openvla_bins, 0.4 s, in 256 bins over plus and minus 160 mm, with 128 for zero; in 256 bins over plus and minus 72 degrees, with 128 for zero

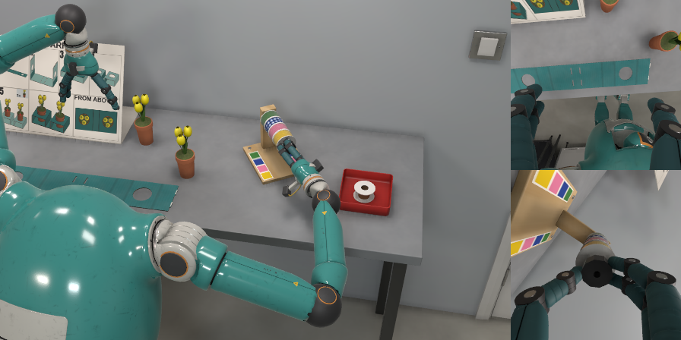R 96 -58 1793, -35 -61 71, -60 -44 -67, 27, tips 0 -22 145, 12 23 146, -12 21 146. L -435 -184 1704, 2 75 66, 95 20 -25, 126, tips 0 75 145, 12 -74 147, -12 -74 147. Base. Camera 1272, -2 -75 -66

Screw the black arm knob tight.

127 129 129 103 82 181 25 128 128 128 128 128 128 128 128 128 128 128 128 128 128 128 255 128 128 128 128 128 128 128 128 128 128 128 128
